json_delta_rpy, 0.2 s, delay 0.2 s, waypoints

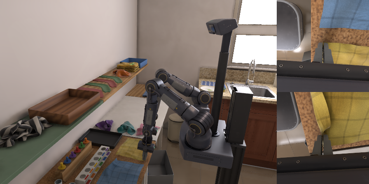R 422 -95 778, 10 0 -99, 99 1 10, 3. L 400 109 763, 10 0 -99, 99 1 10, 2. Base. Camera 113 1266 1670, 27 -91 -33, -96 -29 1

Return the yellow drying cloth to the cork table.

{"right": {"position": {"x": -0.5, "y": 0.6, "z": -0.1}, "grip": 0.09}, "left": {"rotation": {"roll": -0.1, "pitch": 0.2, "yaw": -0.1}, "grip": 0.09}, "base": {"forward": 0.2, "left": 0.3, "turn_left": 0.0}}
